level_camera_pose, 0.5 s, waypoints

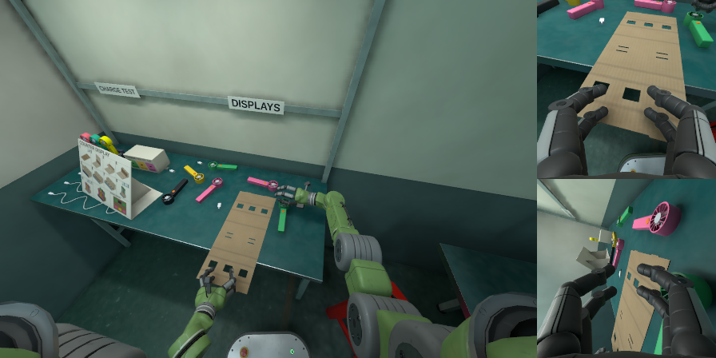R 55 677 576, -87 28 41, 36 92 14, 30, tips 18 -23 147, 18 23 146, -18 23 146, -18 -23 146. L -177 731 225, 4 58 82, 100 -1 -4, 56, tips 18 36 147, 18 -36 147, -18 -36 147, -18 36 147. Base. Camera 769, 0 70 71, 100 0 0
R514669394413528541536592514030t500500500i500500500m500500500r500500500 L456683306504558582600499496056t500500500i500500500m500500500r500500500 B500500500

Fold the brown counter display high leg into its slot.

L456690307504558582600499496056
